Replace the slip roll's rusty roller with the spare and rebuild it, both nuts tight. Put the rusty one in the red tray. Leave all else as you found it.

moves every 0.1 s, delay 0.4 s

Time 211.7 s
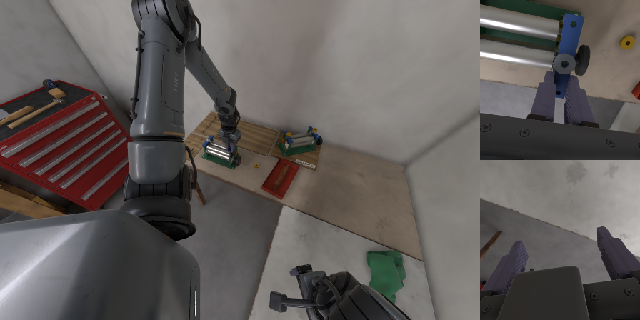C552 R541630241500600499514499401094e542513181 L490656386500600500591500458017e465520355 E582552

L500500500
L500502500
L500504500
L500505500
L500505500
L501505500
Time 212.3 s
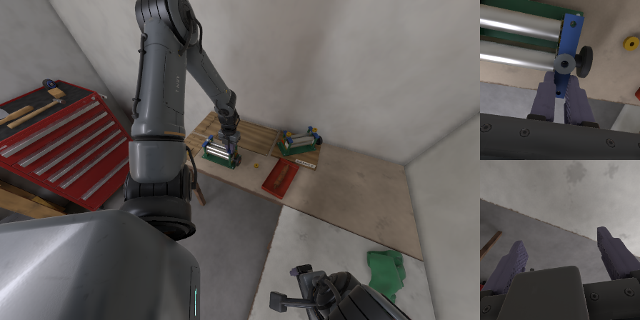C552 R541630241500600499514499401094e542513181 L490658386500600500591500458017e466522356 E582552

L501504501
L500504501
L500505500
L500505500
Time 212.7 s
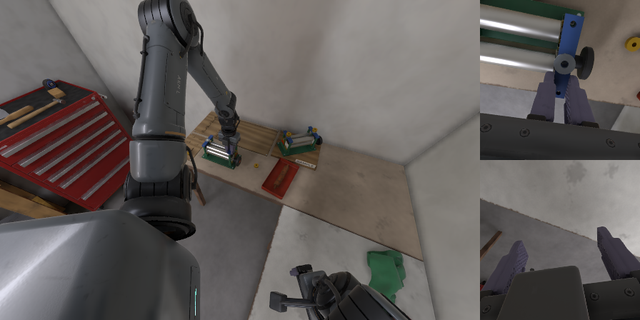C552 R541630241500600499514499401094e542513181 L490660386500600500591500458017e466523357 E582552

L500504500
L500502500
hold
hold
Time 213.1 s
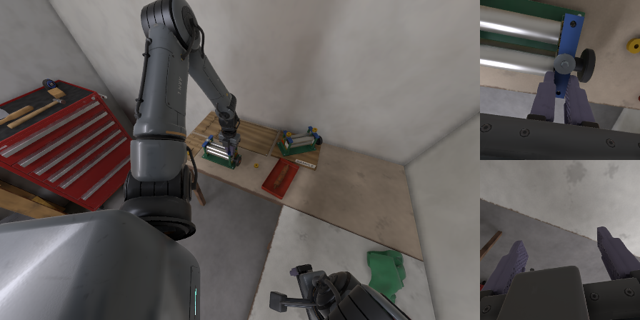C552 R541630241500600499514499401094e542513181 L490662386500600500591500458017e466525358 E582552

L500500500500500500514
hold
hold
hold
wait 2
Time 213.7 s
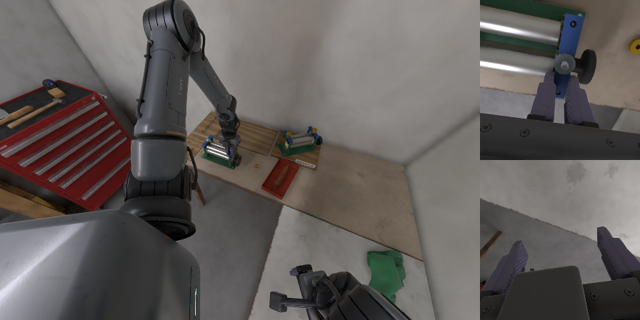C552 R541630241500600499514499401094e542513181 L490663386500600500591500458017e466526359 E582552

L500495500
L500485500
L507478500
L519475499500500500503
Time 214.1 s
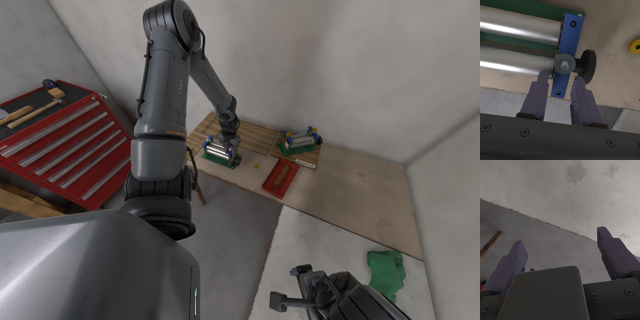C552 R541630241500600499514499401094e542513181 L490663386500600500591500458031e466526359 E582552

L533481497500500500506
L545491496e519502500
L552502495500500500509e526511506
L553509495e528518509
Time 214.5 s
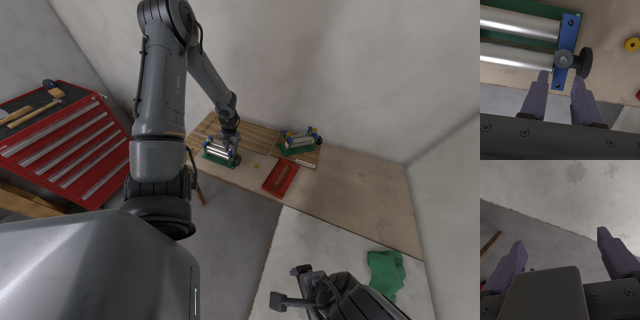C552 R541630241500600499514499401094e542513181 L491658386500600500591500458031e466522356 E582552

L546520496e528526511
L535534497e527534514
L522545498e524538514
L510549500
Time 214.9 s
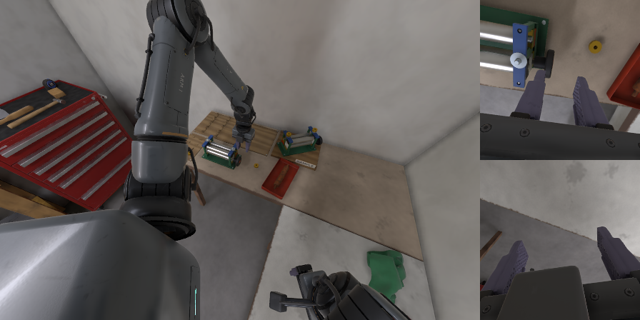C552 R541630241500600499514499401094e542513181 L510653385500600500591500458040e473522356 E582552

L502543500500500500503
L500530500
L500518501
hold
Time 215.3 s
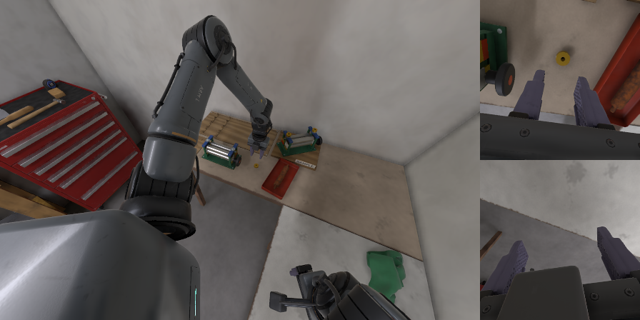C552 R541630241500600499514499401094e542513181 L526667383500600500591500458040e485536361 E582552

L500501500
hold
hold
hold
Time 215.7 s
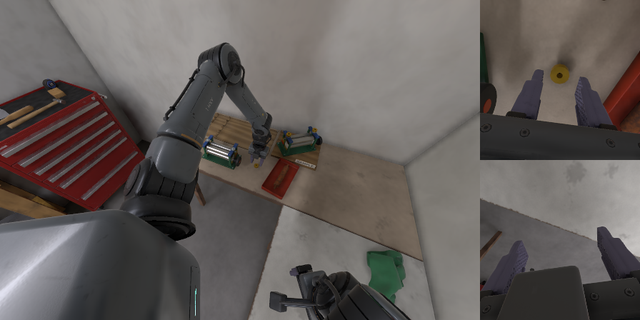C552 R541630241500600499514499401094e542513181 L526681383499600500591500458043e489547364 E582552

hold
L499508500500500499496
L499515500
L499517500
L501513500
L500508500
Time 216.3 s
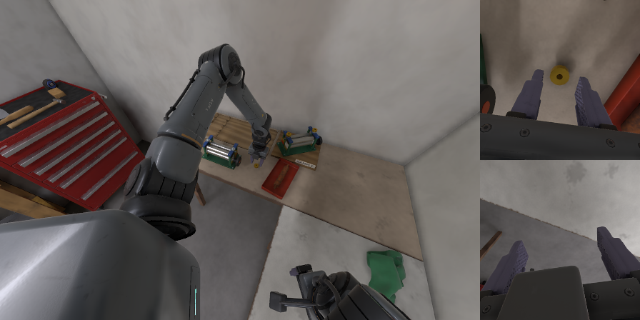C552 R541630241500600499514499401094e542513181 L526681383500600500591500458043e489547364 E582552

hold
hold
L500499499500500500461
hold
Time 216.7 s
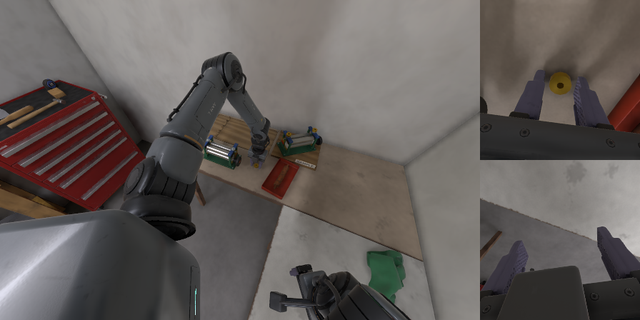C552 R541630241500600499514499401094e542513181 L526688383501600500591499458039e491553365 E582552

L500500500
hold
hold
hold
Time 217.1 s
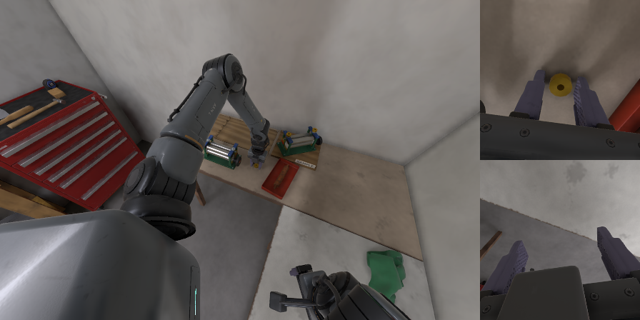C552 R541630241500600499514499401094e542513181 L526688383501600500591499458039e491553365 E582552

hold
hold
hold
hold
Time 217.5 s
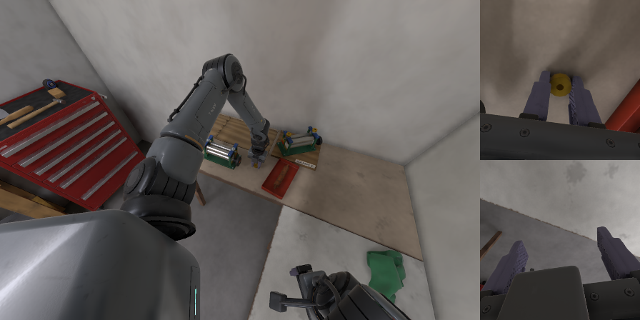C552 R541630241500600499514499401094e542513181 L526688383501600500591499458027e491553365 E582552

L501491500
L501481500500499500500
L500471501500493500500
L499466500500486501500e487476497
L500464500500483501500e487474495
L500464500500482500500
L497467501500482500500
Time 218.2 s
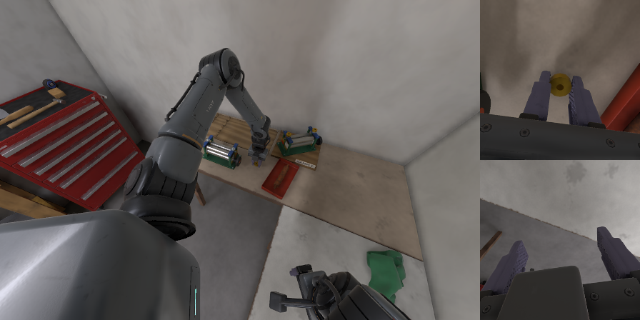C552 R541630241500600499514499401094e542513181 L526683383501600500592499460027e489550365 E582552

L495470502500482500500
L492474502500481501500
L488479503500481501500
L484484504500482500500
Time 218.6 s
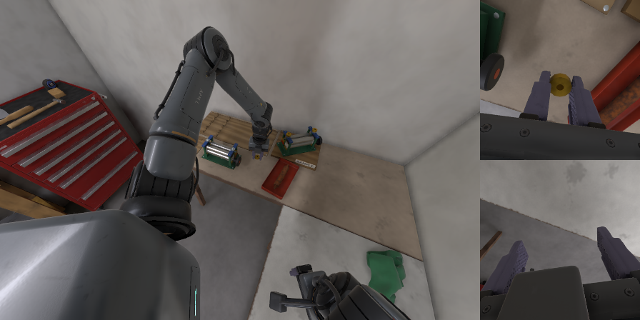C552 R541630241500600499514499401094e542513181 L526667383501600500599499485027e482539363 E582552

L481488506499482500500
L478491507499482500500
L476494507500482500500e484492496
L474497507500482500500
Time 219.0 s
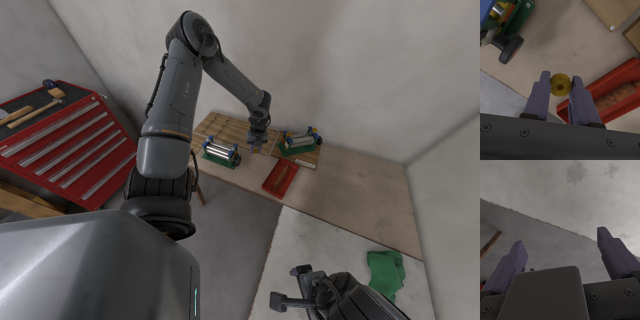C552 R541630241500600499514499401094e542513181 L522656384500600501599500514027e474533362 E582552

L472499508500482500500
L472499508500482500500
L473500508500482501500
L476501507500482501500
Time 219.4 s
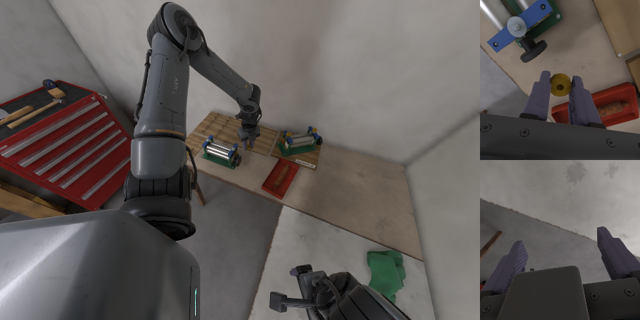C552 R541630241500600499514499401094e542513181 L512653387501600500591499541027e465529361 E582552

L479503506500482500500
L484506505500482500500
L489508503500482500500
L495509502500485500500
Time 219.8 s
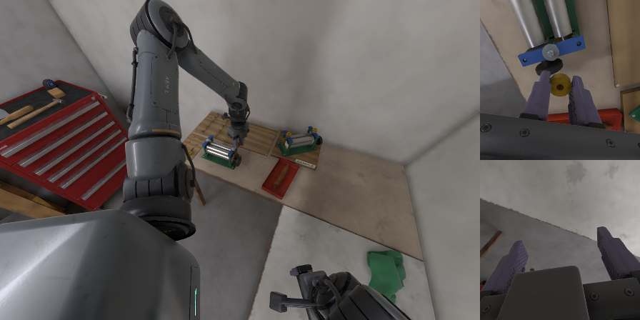C552 R541630241500600499514499401094e542513181 L499653391500600500577500564027e458527360 E582552

L499508501500488500500
L500505500
hold
hold
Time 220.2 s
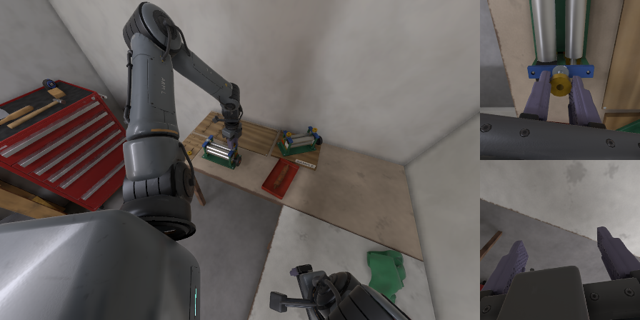C552 R541630241500600499514499401094e542513181 L493655393500600500556500583027e453529360 E582552

hold
L500501500
L500503500
L500504500500499500500
L500504500
L500503500
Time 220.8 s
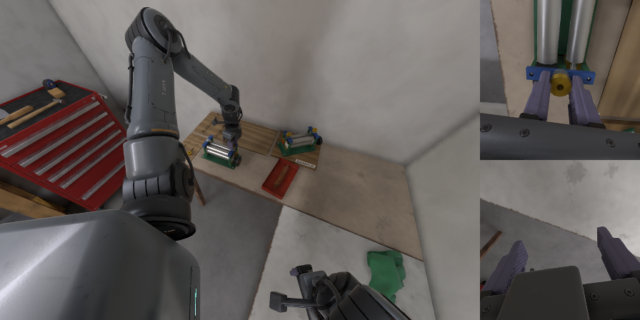C552 R541630241500600499514499401094e542513181 L493657393500600500550500587027e453531361 E582552

L500501500
hold
hold
L500501500500523501500
